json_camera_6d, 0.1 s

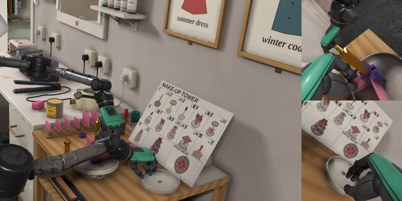R -19 248 1252, 18 85 50, 80 -42 42, 13, tips 15 33 125, 23 61 125, 7 61 126, -10 40 66, -22 39 59. L -157 159 1338, -10 96 28, -58 -28 77, 0, tips 14 -38 125, 23 -52 126, 6 -54 125, -10 -43 56, -22 -42 51. Base. Camera 1432, 11 -94 -32
{"right": {"position": [-0.019, 0.248, 1.252], "rotation": [-0.570, -0.324, 0.755, 0.802, -0.421, 0.425], "gripper": 0.013, "thumb": [0.015, 0.033, 0.125], "index": [0.023, 0.061, 0.125], "middle": [0.007, 0.061, 0.126], "ring": [-0.010, 0.040, 0.066], "little": [-0.022, 0.039, 0.059]}, "left": {"position": [-0.157, 0.159, 1.338], "rotation": [-0.812, 0.084, -0.578, -0.576, -0.280, 0.768], "gripper": 0.000, "thumb": [0.014, -0.038, 0.125], "index": [0.023, -0.052, 0.126], "middle": [0.006, -0.054, 0.125], "ring": [-0.010, -0.043, 0.056], "little": [-0.022, -0.042, 0.051]}, "base": [0.000, 0.000, 0.000]}

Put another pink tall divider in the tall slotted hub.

{"right": {"position": [-0.019, 0.248, 1.252], "rotation": [-0.570, -0.324, 0.755, 0.802, -0.421, 0.425], "gripper": 0.013, "thumb": [0.015, 0.033, 0.125], "index": [0.024, 0.061, 0.126], "middle": [0.007, 0.061, 0.126], "ring": [-0.010, 0.040, 0.066], "little": [-0.021, 0.040, 0.059]}, "left": {"position": [-0.157, 0.159, 1.338], "rotation": [-0.812, 0.083, -0.578, -0.576, -0.281, 0.768], "gripper": 0.002, "thumb": [0.014, -0.038, 0.124], "index": [0.023, -0.054, 0.126], "middle": [0.006, -0.056, 0.125], "ring": [-0.010, -0.043, 0.056], "little": [-0.021, -0.041, 0.052]}, "base": [0.000, 0.000, 0.000]}
